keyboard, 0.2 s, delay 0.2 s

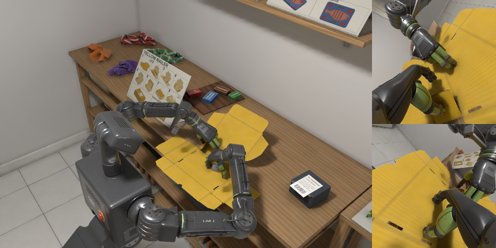R 134 1164 1157, 10 99 11, -67 -1 74, 73, tips 15 3 124, 24 92 126, 6 91 125, -10 40 66, -21 39 60. L 111 1120 1278, 30 93 22, -71 6 70, 68, tips 14 1 124, 24 -82 125, 6 -83 125, -10 -40 66, -21 -39 60. Base. Camera 2022, 0 61 79, 100 0 0

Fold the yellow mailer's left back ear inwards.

R> z3 L> a23 r13 w12 k2 l1 x11 thumb 0 -4 0
